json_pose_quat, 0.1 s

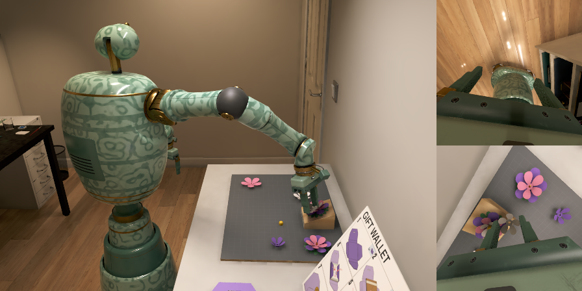R 183 -723 920, -2 -20 -98, -98 18 -2, 42. L 393 120 754, 0 0 -100, 0 -100 0, 110. Base. Camera -833 -1096 1611, 74 54 -40, 57 -82 -5
{"right": {"position": [0.183, -0.723, 0.920], "rotation": [0.073, 0.637, -0.764, 0.071], "gripper": 0.042}, "left": {"position": [0.393, 0.120, 0.754], "rotation": [0.000, 1.000, 0.000, 0.000], "gripper": 0.110}, "base": [0.000, 0.000, 0.000]}

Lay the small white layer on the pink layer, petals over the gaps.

{"right": {"position": [0.141, -0.750, 0.911], "rotation": [0.078, 0.582, -0.807, 0.066], "gripper": 0.041}}
